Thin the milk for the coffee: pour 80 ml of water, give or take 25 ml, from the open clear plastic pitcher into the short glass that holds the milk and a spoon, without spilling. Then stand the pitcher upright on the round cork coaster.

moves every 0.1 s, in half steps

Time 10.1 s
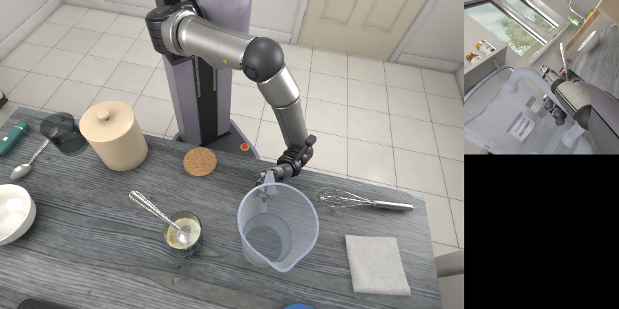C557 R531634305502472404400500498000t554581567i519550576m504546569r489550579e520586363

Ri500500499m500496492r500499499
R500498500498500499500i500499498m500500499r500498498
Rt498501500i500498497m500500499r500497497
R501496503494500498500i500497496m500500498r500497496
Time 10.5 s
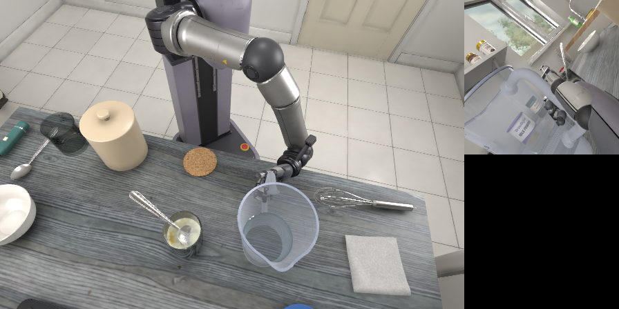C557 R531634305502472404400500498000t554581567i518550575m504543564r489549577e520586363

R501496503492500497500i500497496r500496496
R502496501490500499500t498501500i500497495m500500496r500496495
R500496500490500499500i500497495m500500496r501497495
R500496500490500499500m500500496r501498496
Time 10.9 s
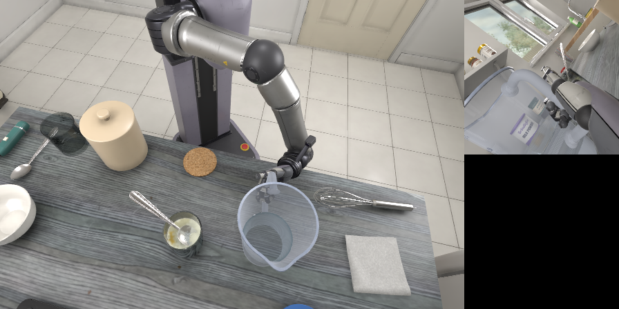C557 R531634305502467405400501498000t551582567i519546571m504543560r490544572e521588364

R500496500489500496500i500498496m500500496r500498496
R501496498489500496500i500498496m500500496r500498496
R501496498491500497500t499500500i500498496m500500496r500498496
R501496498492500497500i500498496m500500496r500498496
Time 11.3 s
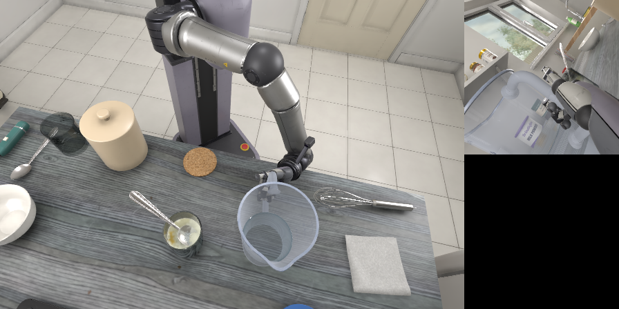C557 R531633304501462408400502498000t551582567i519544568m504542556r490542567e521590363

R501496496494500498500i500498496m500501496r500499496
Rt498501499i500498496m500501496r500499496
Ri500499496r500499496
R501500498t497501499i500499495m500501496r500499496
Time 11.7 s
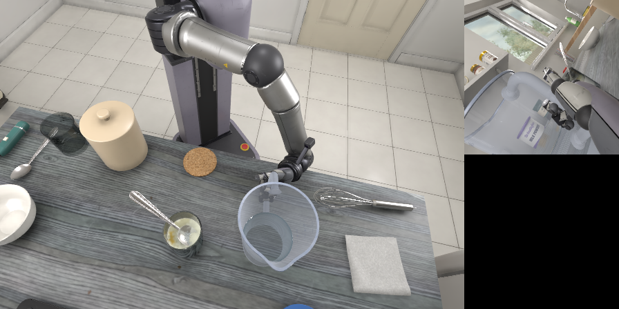C557 R531632304501460408400503498000t549583566i518541565m504541553r490541562e521590363

R501500498i500499495r500499496
Rt498501500m500501496r500499496
Ri500499496r500500496
Ri500499496m500501496
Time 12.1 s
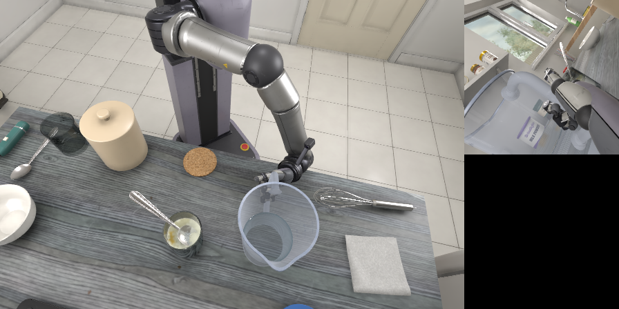C557 R531632304501460408400503498000t546584566i518539561m504539550r490540557e521590363

Ri500499496r500500497
Ri501500496r500500497
Ri501500496m500501496r500500497
Ri500500496r500500497
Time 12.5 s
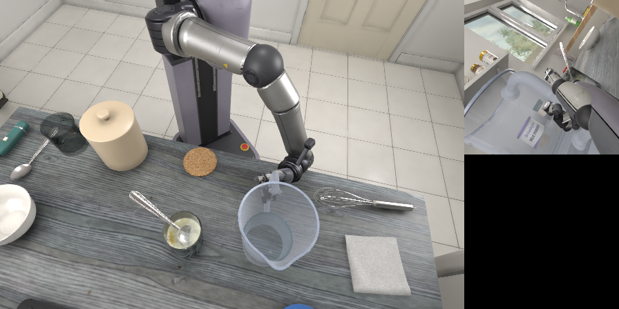C557 R531632303501460408400503498000t546584566i519537558m504539549r490540554e521590363

Ri500500496r500500497
Ri500500496m500502497r500500497
Ri500500496m500502497r500501497
Ri500500496
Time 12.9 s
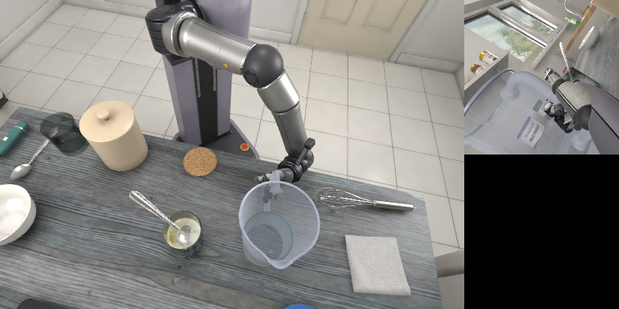C557 R531632303501460408400503498000t546584566i519536555m505538547r490539551e521590363

Ri500500496m500502497r500501497
Ri500501496
Ri500501496r499501497
Ri500501496
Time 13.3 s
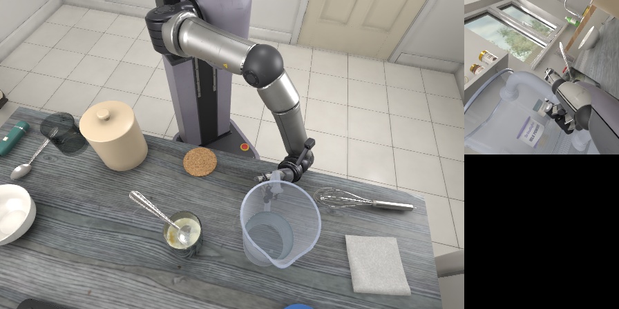C557 R531633304500460408400503498000t546584566i519536552m505538546r490539550e521590363

Rr500501497
Ri501501496r500501497
Rt501499500
R502498501t503498500r500501497
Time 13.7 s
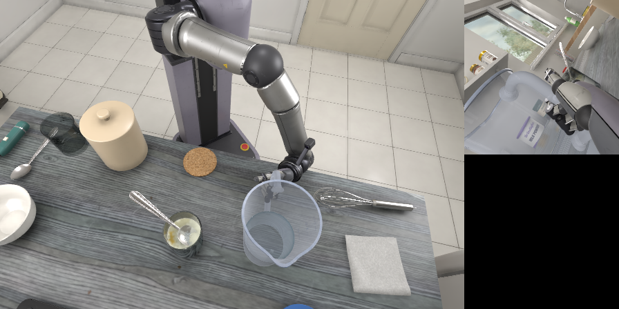C557 R531633304500460408400503498000t546584566i519536550m505537546r490538549e521590363

R502494501t506497501
R502488501t507497501r500501497
R501480503t506497501
R501472504r500501497
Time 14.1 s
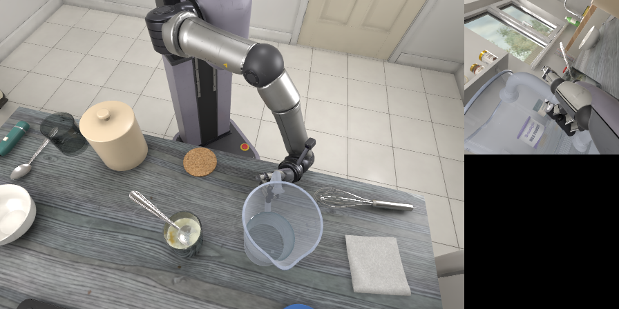C557 R531632303500461408400503498000t552581567i519535550m505537545r490537548e521589363

R501462504t501499500
R501454504t497502500r500501497e495466502
R501448503t495503499e493464502
R499450502t494503499r500501497
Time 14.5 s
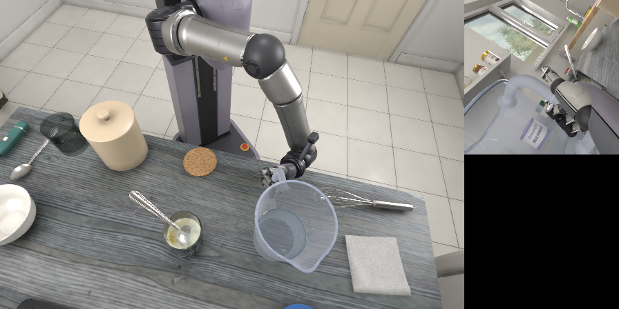C557 R532626304501461408400503498000t551582566i519536550m505537545r490537546e520583364

R497454501t497501499
R497464501t497501500
Rr499501497
Rt498501500
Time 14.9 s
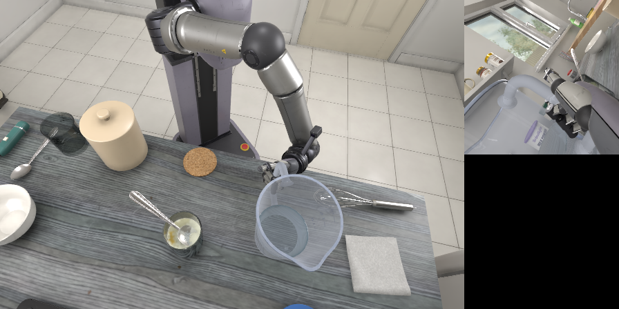C557 R531620303501461408400503498000t547584566i519535550m505537545r490536545e519579365

R499494502496500501500
R499494502494500500500r500502497
hold
R501494503494500500500
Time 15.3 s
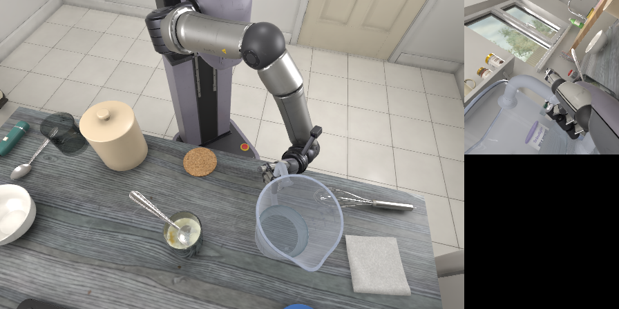C557 R531620303501461408400503498000t546584566i519535550m505537544r490536543e520579365

hold
Rr500502497
R499492504
R494490511496502499500
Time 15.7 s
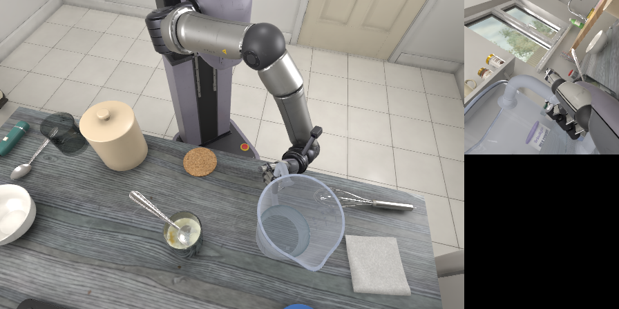C557 R532620303501460408400503498000t546584566i519535550m505537544r490536542e520579365

R487486519498504499500
R478482533500508500500
R468476544504514499500e488464504
R459472558509518499500e482452504
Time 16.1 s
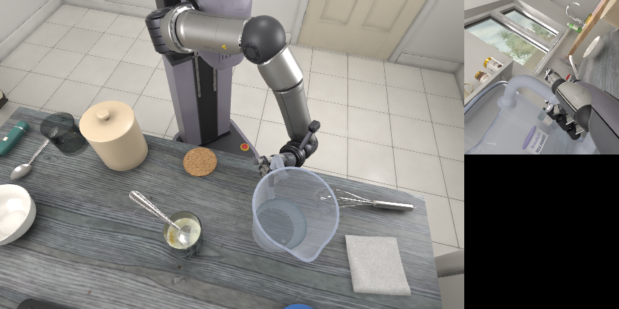C557 R528619308497462407400502502000t546584566i519535550m505537544r490536542e519575366

R449470569515522501500e475444506
R442470575519526500500
R437472578523528500500
R437474573527526497500
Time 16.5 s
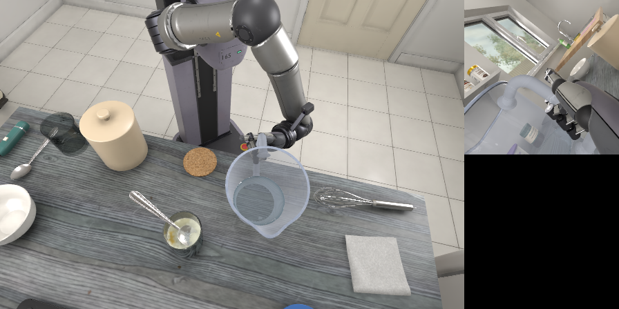C557 R519615319485474405401501515000t546584566i519535550m505537544r490536542e514565368

R439478568527526497500e473438524
R442480558527524495500e473442524
R444484551529524495500e471446528
R447486543530522493500e466448524
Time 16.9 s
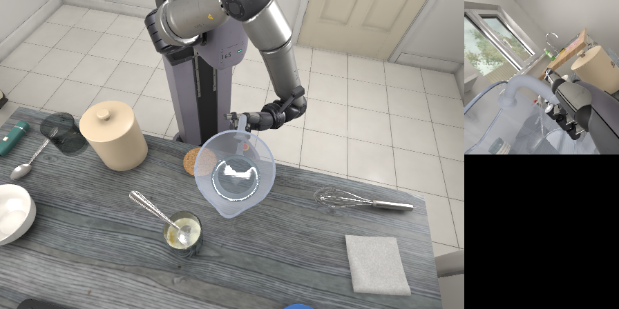C557 R509613329471492405404500529000t546584566i519535550m505537544r490536542e509555371

R448490533532520492500e458452517
R454490522533516490500e457456513
R457494513533514490500e457460513
R465494503530510491500e459466507
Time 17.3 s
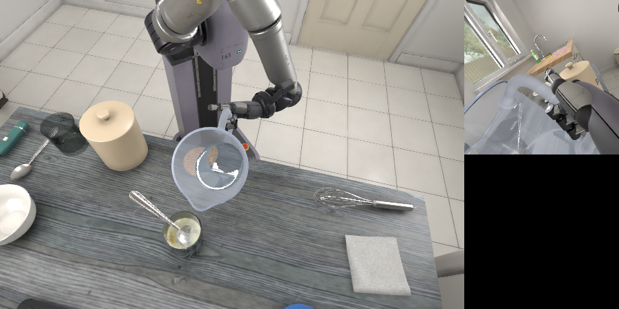C557 R500612334462512408407498538000t546584566i519535550m505537544r490536542e502547374

R472496497526508492500e459474496
R480498491522506493500e466482495
R486498487520504492500e475486500
R489498488517502495500e485488506
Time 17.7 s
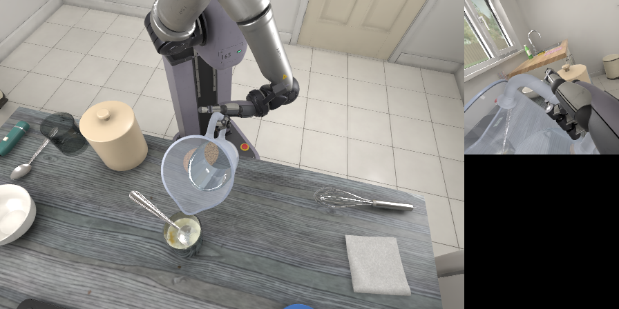C557 R496613332459528413409496541000t546584566i519535550m505537544r490536542e496544373

R495496490512500496500e492490510
R498496495e497494508
Re498496506
R501496503502500501500
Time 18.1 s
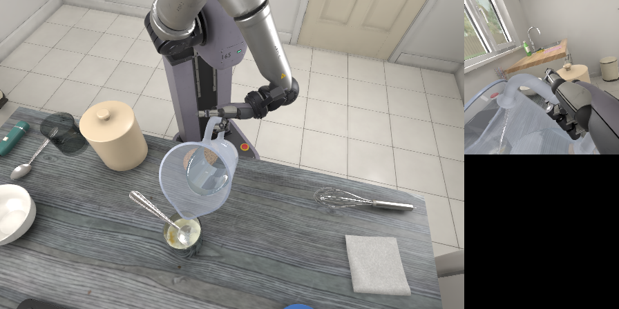C557 R495614330460533415409496541000t546584566i519535550m505537544r490536542e495543374

hold
hold
hold
hold
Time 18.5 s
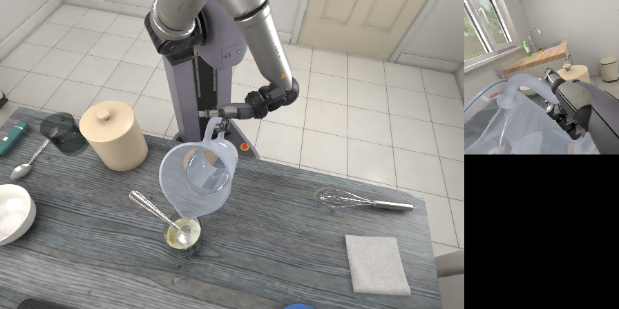C557 R495614330460533415409495541000t546584566i519535550m505537544r490536542e496543374

R501494504
hold
R502494507
hold
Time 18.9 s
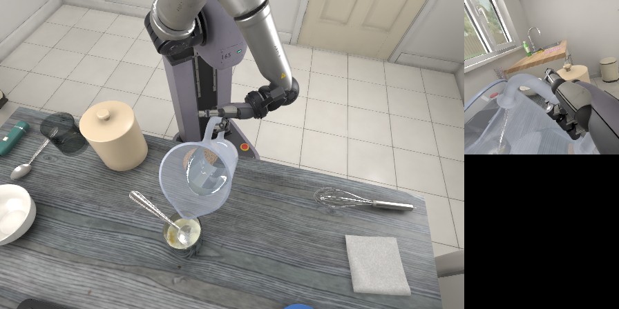C557 R495614330460533415409495541000t546584566i519535550m505537544r490536542e495543374

hold
hold
hold
R499496502503500499500
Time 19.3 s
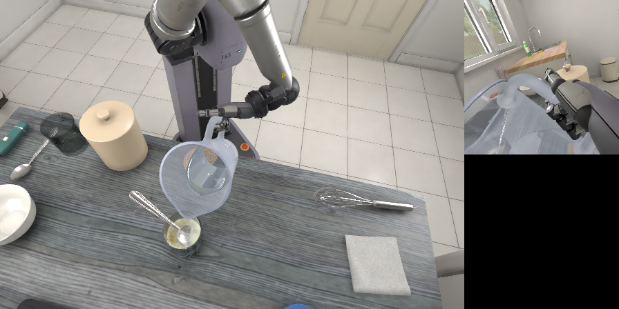C557 R495614331460533415409495541000t546584566i519535550m505537544r490536542e496543375

hold
R497498501507500498500
R495500502510500497500
R492502499514500496500
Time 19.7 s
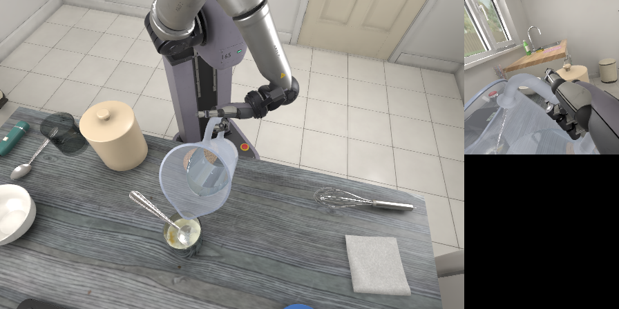C557 R494614330460537416409494541000t546584566i519535550m505537544r490536542e494543374

R492500497517500495500
R493492495519500494500
R494482494520500492500
R494474492519500494500
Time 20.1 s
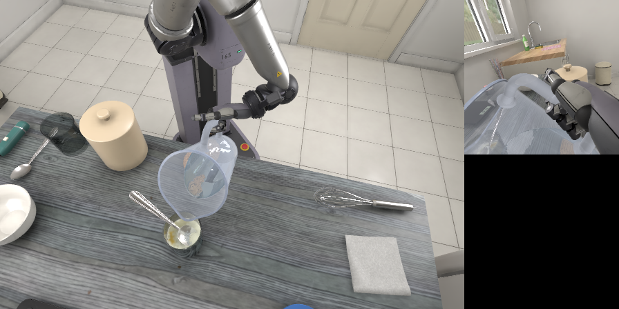C557 R493614329461546420409493540000t546584566i519535550m505537544r490536542e489541372

R495472490519500494500
R497472490517500495500
R499474491515500494500
R498478493512500496500
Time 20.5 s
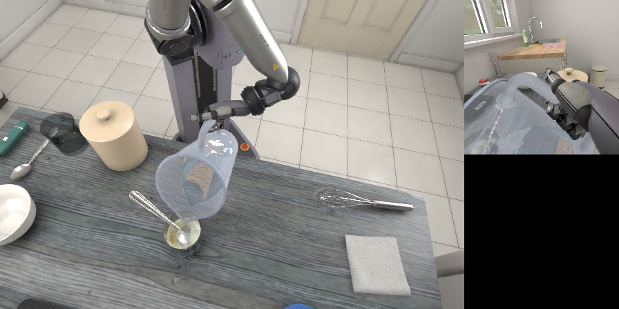C557 R492611327463555425409492540000t546584566i519535549m505537544r490536542e483539372

R499482496510500497500
R500486500507500498500
R500488500
R501490503503500499500
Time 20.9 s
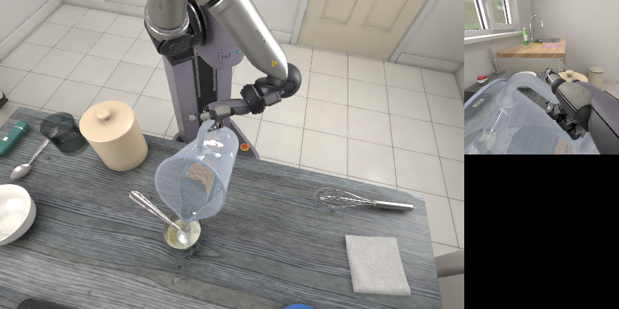C557 R492609326464559428408492539000t546584566i519535549m505537544r490536542e480538372

hold
hold
R501494503
R501494503503500499500
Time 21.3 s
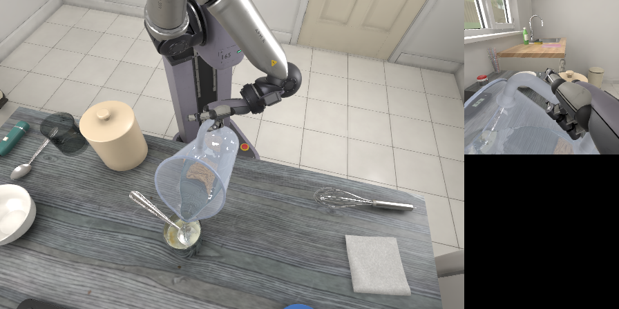C557 R492609326464560428408492539000t546584566i519535549m505537544r490536542e480538372

hold
R501492504
hold
hold
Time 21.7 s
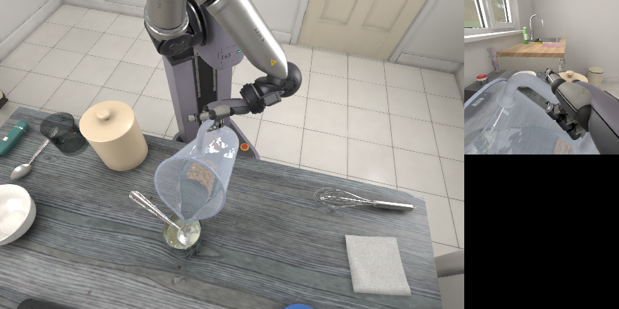C557 R492609326464561429408492539000t546584566i519535549m505537544r490536542e479538372

hold
R501494503502500501500
hold
hold
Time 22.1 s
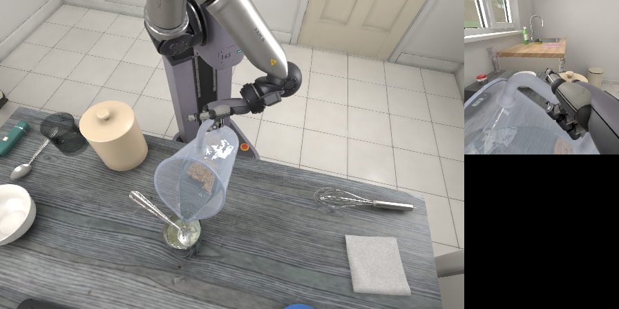C557 R492608326464561429408491539000t546584566i519535549m505537544r490536542e479538372

hold
R501494504
R501492504503500499500
hold
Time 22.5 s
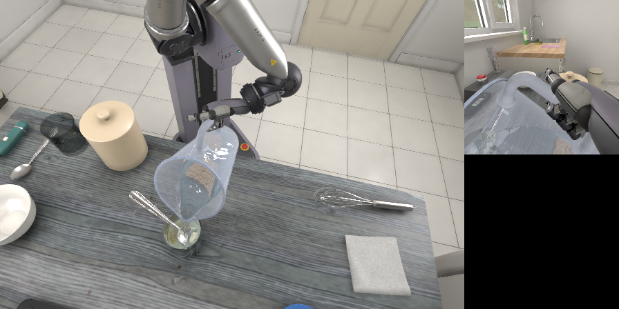C557 R492608325464561429408491539000t546584566i519535549m505537544r490536542e479538372

hold
R501494503
hold
R502500507497500501500
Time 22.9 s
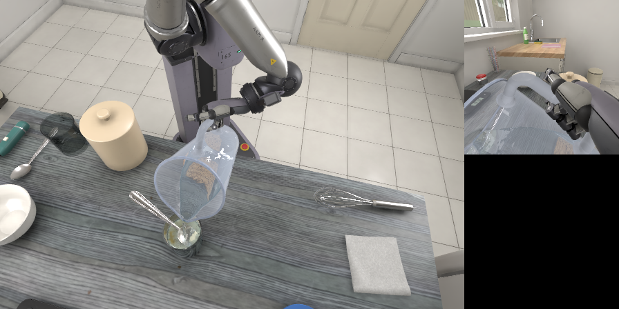C557 R492608325464562430408491539000t546584566i519535549m505537544r490536542e479538372

R504506512493500502500
R506516519483500505500
R507524522478500507500
R509530524474500508500
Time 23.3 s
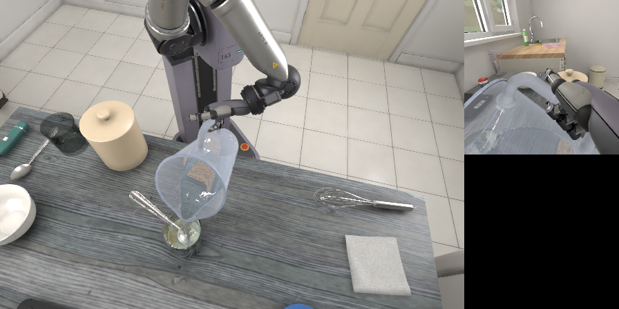C557 R492610327463557426408492539000t546584566i519535549m505537544r490536542e483539372

R509530524472500507500
R507520523474500508500
R505506521477500507500
R503498516481500506500
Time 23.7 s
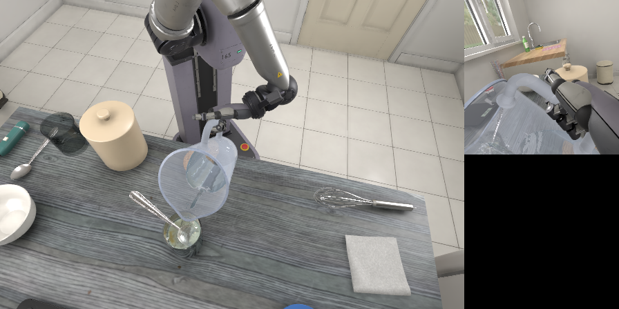C557 R493615330461541418409494541000t546584566i519535549m505537544r490536542e493542374

R502494511486500504500
hold
R501494504496500501500
R501496504
